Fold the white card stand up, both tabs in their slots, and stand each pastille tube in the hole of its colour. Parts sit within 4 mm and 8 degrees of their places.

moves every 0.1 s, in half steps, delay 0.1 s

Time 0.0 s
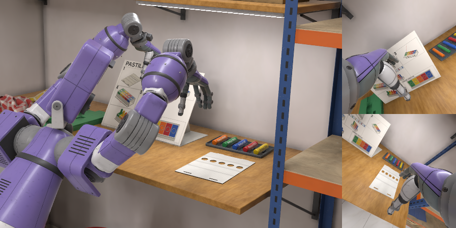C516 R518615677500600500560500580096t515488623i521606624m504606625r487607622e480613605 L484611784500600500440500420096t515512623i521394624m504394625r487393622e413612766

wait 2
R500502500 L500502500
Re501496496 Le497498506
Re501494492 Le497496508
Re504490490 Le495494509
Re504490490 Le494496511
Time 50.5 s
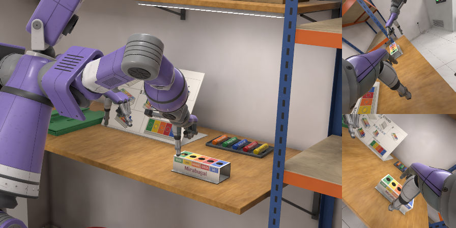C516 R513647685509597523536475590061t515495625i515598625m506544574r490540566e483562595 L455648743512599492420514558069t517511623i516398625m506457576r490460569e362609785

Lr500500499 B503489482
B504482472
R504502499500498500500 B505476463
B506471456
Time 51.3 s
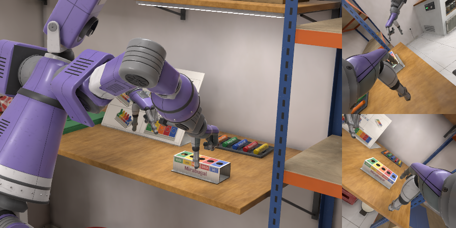C516 R530647654513597521551475583061t515495625i515598625m506544574r490540566e484562571 L483648722510599490432514572070t515512623i516398625m506456574r490460566e399609780

B508462440
B507464443
B506466446
B506469451
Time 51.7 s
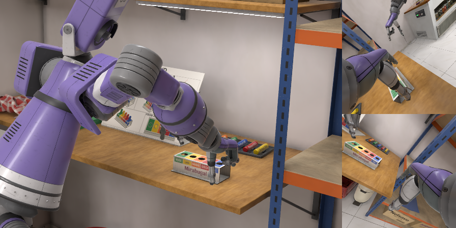C516 R540647623516597518564475573061t515495625i515598625m506544574r490540566e481562549 L506648697508599488445514582070t515512623i516398625m506456574r490460566e433609770

B506473458
B505478466
B504483474
B502490483
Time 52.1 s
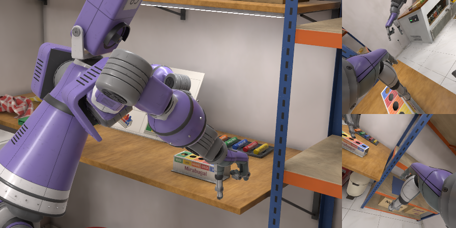C516 R544647599518597516573475564061t515495625i515598625m506544574r490540566e476562534 L520648677506599487456514589070t515512623i516398625m506456574r490460566e456609758

hold
hold
hold
hold
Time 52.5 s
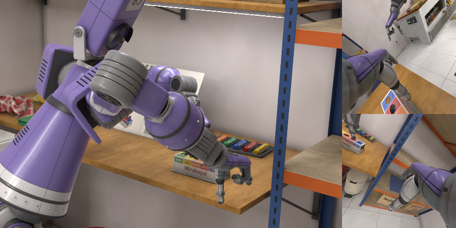C516 R544647593519597516575475562061t515495625i515598625m506544574r490540566e474562530 L522648672506599487459514590070t515512623i516398625m506456574r490460566e461609755

hold
L506498513503496496500t500498501i500502501
L514496530507494493500t500492501i500508500
L528492557514488488500t499488501i499511500
